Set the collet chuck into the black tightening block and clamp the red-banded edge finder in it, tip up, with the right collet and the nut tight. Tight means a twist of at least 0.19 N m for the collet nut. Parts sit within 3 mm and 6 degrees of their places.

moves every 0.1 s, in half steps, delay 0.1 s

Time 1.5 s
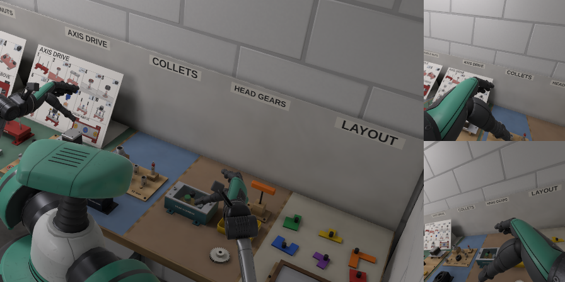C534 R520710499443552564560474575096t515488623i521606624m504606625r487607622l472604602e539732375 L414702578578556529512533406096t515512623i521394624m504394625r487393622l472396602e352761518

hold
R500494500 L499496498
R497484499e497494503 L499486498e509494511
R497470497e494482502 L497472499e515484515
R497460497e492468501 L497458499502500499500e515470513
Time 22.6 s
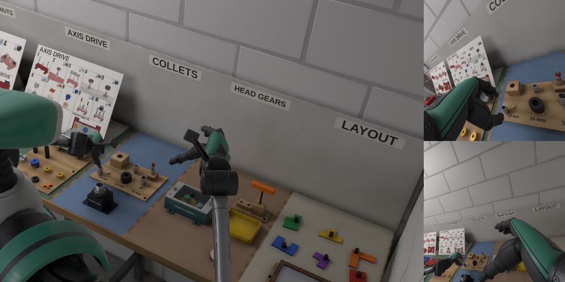C534 R502668485444553564560473575096t515488623i521606624m504606625r487607622l472604602e516694363 L430760589511597523505522403036t515479624i523428625m507427625r490460566l479461559e345698532

L496522537470498515500
L499528522480498509500
L500526509489500505500
L498516501
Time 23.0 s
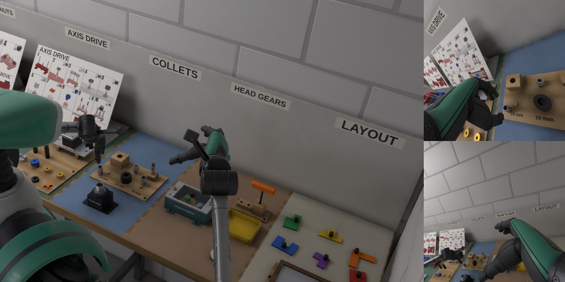C534 R502668485444553564560474575096t515488623i521606624m504606625r487607622l472604602e516694363 L430765595501600502505501400036t515479624i523428625m507427625r490460566l479461559e353703533

hold
hold
hold
L503510501t500496500i500503500m500504500
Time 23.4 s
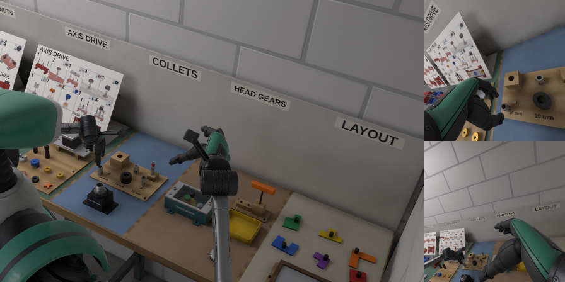C534 R502668485444553564560473575096t515488623i521606624m504606625r487607622l472604602e516694363 L429767595500600500505500400036t515479624i523428625m507427625r490460566l479461559e354704533

L503520503501498502500t500492498i500504499m499503499r500500499
L503530503t500498500i500502500m500501500r499500500e511510500
L502532504t500496500i500503500m500502500
L501530502t501487497i499507498m500507498r500500498l500500498
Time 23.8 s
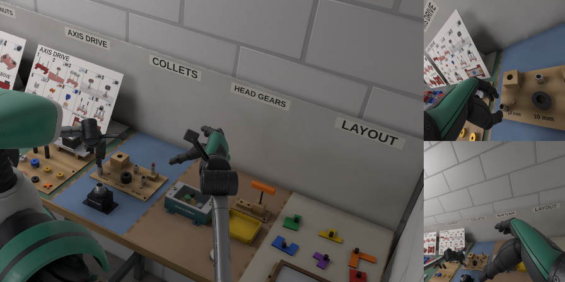C534 R502668485444553564560473575096t515488623i521606624m504606625r487607622l472604602e516694363 L430771596499600500506500400028t516474623i523431625m506430624r490460565l479461559e356706533

L500526500t500499500i500501500m500501500r500500501l500501500
L499522498t499504501i501498501m500499501
L499514498i501496501l500500501
L500506500
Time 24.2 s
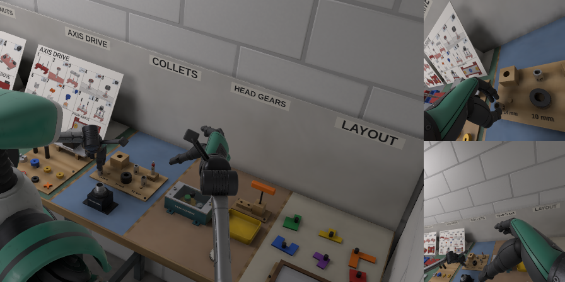C534 R502668485444553564560473575096t515488623i521606624m504606625r487607622l472604602e516694363 L430776596499600500506500400023t516471623i523433625m506432624r490460566l478461559e357708532

hold
L500500500
hold
Lt500496500i500502500m500503500
Lt500494500i500504500m500505500
Lt500494500m500505500
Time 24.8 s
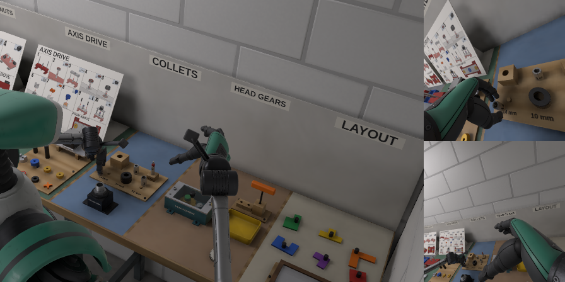C534 R502668485444553564560473575096t515488623i521606624m504606625r487607622l472604602e516694363 L430777596499600500506500400028t515475625i524432625m506431625r490460566l478461559e357709532

Lt500495500i500504500m500505500
Lt500495500i500504500m500505500
Lt500495500i500504500m500505500
Lt500500499i500504500m500501499
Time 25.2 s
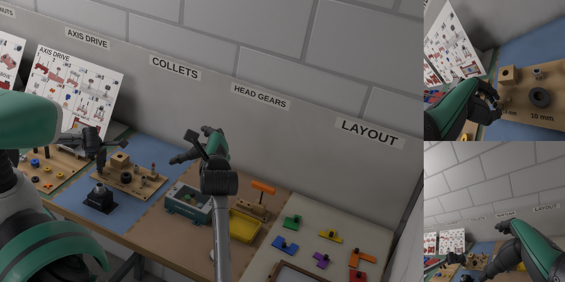C534 R502668485444553564560473575096t515488623i521606624m504606625r487607622l472604602e516694363 L430777596499600500506500400016t515468625i524437625m506437626r490460566l478461559e357709532

Lt500500499i500504500m500500499
Lt500495499i499500500m500503499l501500500
Lt501491498i499500499m500504499r500500498l501500499
Lr500500497l501500497
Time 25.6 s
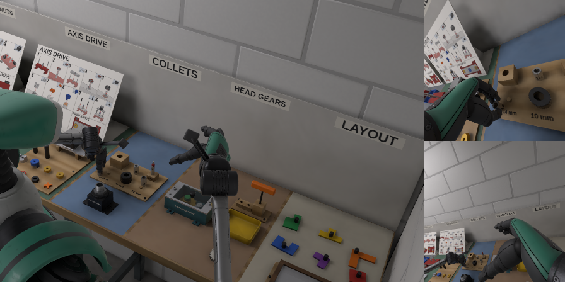C534 R502668485444553564560473575096t515488623i521606624m504606625r487607622l472604602e516694363 L430777596499600500506500400015t515469625i524440625m507438625r490460566l478461559e357709532

L500496500t501493499
L500490500t500494499i500502500r500500497
L500484500t500495499l500499498
L501476497
